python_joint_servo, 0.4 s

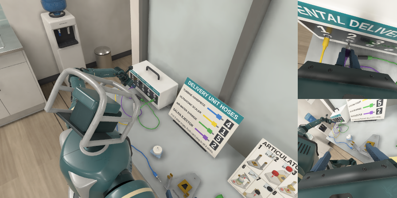R joints -15 31 53 142 -62 97 -8, 253 -250 250, 35 85 -41, 76 -51 -41, 110. L joints 109 85 -131 76 -81 35 -5, 483 626 79, 56 9 -83, 13 -99 -2, 14. Torso joints 437. Base. Camera -26 -436 1035, 38 63 -68, 87 -50 3
right.servo_j([-0.268, 0.545, 0.932, 2.476, -1.089, 1.702, -0.142])
right.gripper.move(0.110)
left.servo_j([1.906, 1.480, -2.284, 1.328, -1.416, 0.615, -0.082])
left.gripper.move(0.014)
torso.move(0.437)
base.move(0.000, 0.000, 0.000)

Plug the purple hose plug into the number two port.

right.servo_j([-0.262, 0.554, 0.910, 2.473, -1.103, 1.691, -0.140])
left.servo_j([1.743, 1.384, -2.156, 1.206, -1.317, 0.593, -0.145])
left.gripper.move(0.000)
torso.move(0.438)
